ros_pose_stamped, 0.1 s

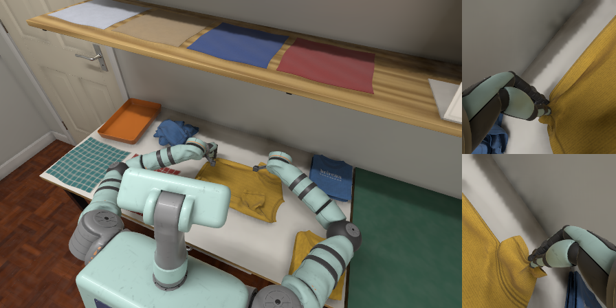R 666 -96 874, 14 0 -99, 96 22 14, 0, tips 10 37 105, 18 40 105, 3 44 106. L 645 165 833, 14 -1 -99, -99 6 -14, 0, tips 14 -32 105, 19 -43 106, 4 -38 105. Base. Camera -2 -145 1641, 64 22 -74, 38 -92 5
right_pose: {position: {x: 0.6658, y: -0.0963, z: 0.8744}, orientation: {x: 0.622, y: 0.779, z: 0.045, w: 0.057}}
right_gripper: {position: 0.0000}
right_thumb: {thumb_x: 0.0104, thumb_y: 0.0366, thumb_z: 0.1050}
right_index: {index_x: 0.0183, index_y: 0.0399, index_z: 0.1048}
right_middle: {middle_x: 0.0032, middle_y: 0.0444, middle_z: 0.1057}
left_pose: {position: {x: 0.6453, y: 0.1651, z: 0.8332}, orientation: {x: -0.684, y: 0.726, z: -0.051, w: 0.050}}
left_gripper: {position: 0.0000}
left_thumb: {thumb_x: 0.0137, thumb_y: -0.0318, thumb_z: 0.1053}
left_index: {index_x: 0.0185, index_y: -0.0426, index_z: 0.1057}
left_middle: {middle_x: 0.0036, middle_y: -0.0380, middle_z: 0.1046}
base: {forward: 0.0000, left: 0.0000, turn_left: 0.000}

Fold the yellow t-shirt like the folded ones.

right_pose: {position: {x: 0.6458, y: -0.0948, z: 0.8815}, orientation: {x: 0.643, y: 0.761, z: 0.053, w: 0.067}}
right_gripper: {position: 0.0004}
right_thumb: {thumb_x: 0.0193, thumb_y: 0.0799, thumb_z: 0.0771}
right_index: {index_x: 0.0138, index_y: 0.0142, index_z: 0.0885}
right_middle: {middle_x: 0.0045, middle_y: 0.0288, middle_z: 0.0967}
left_pose: {position: {x: 0.6397, y: 0.1652, z: 0.8360}, orientation: {x: -0.684, y: 0.725, z: -0.060, w: 0.060}}
left_gripper: {position: 0.0002}
left_thumb: {thumb_x: 0.0189, thumb_y: -0.0729, thumb_z: 0.0793}
left_index: {index_x: 0.0136, index_y: -0.0136, index_z: 0.0876}
left_middle: {middle_x: 0.0047, middle_y: -0.0258, middle_z: 0.0966}
base: {forward: 0.0001, left: -0.0001, turn_left: 0.000}
